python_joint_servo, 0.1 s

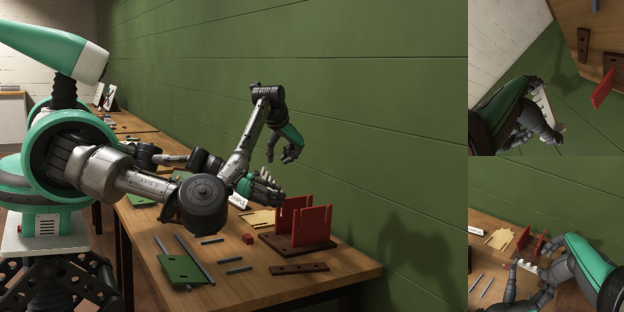R joints 73 44 -37 97 68 -88 47, 569 -169 322, -7 40 -91, 100 -1 -8, 29, tips 15 25 124, 24 68 125, 7 69 125, -10 41 66, -21 39 60. L joints 69 13 -75 102 8 -54 -46, 559 -153 235, 100 -3 -9, 6 92 39, 96, tips 16 18 119, 21 -115 119, 4 -113 122, -13 -113 118, -28 -104 103. Torso joints 259. Base. Camera -6 -1086 576, 42 88 -23, 90 -43 2
right.servo_j([1.274, 0.766, -0.647, 1.698, 1.190, -1.539, 0.828])
right.gripper.move(0.029)
right.move_thumb(0.015, 0.025, 0.124)
right.move_index(0.024, 0.068, 0.125)
right.move_middle(0.007, 0.069, 0.125)
right.move_ring(-0.010, 0.041, 0.066)
right.move_little(-0.021, 0.039, 0.060)
left.servo_j([1.199, 0.229, -1.316, 1.773, 0.136, -0.936, -0.809])
left.gripper.move(0.096)
left.move_thumb(0.016, 0.018, 0.119)
left.move_index(0.021, -0.115, 0.119)
left.move_middle(0.004, -0.113, 0.122)
left.move_ring(-0.013, -0.113, 0.118)
left.move_little(-0.028, -0.104, 0.103)
torso.move(0.259)
base.move(0.000, 0.000, 0.000)

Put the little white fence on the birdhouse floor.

right.gripper.move(0.028)
left.move_thumb(0.012, 0.009, 0.121)
left.move_index(0.021, -0.105, 0.124)
left.move_middle(0.005, -0.102, 0.125)
left.move_ring(-0.012, -0.108, 0.120)
left.move_little(-0.028, -0.104, 0.102)
